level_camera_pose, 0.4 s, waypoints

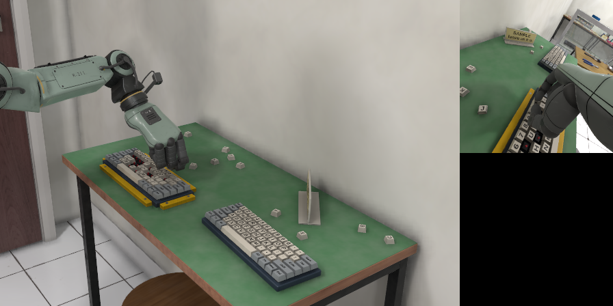R -131 606 1275, 13 98 12, 65 0 -76, 2, tips 22 41 129, 24 70 130, 8 53 79, -13 50 70. Base. Camera 650, 0 41 91, 100 -1 0
R467651569513598512565500424002t500500500i500500500m500500500r500500500 B500500500

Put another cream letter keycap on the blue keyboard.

R463653565515599508547500412000t500503499i500498498r500500501
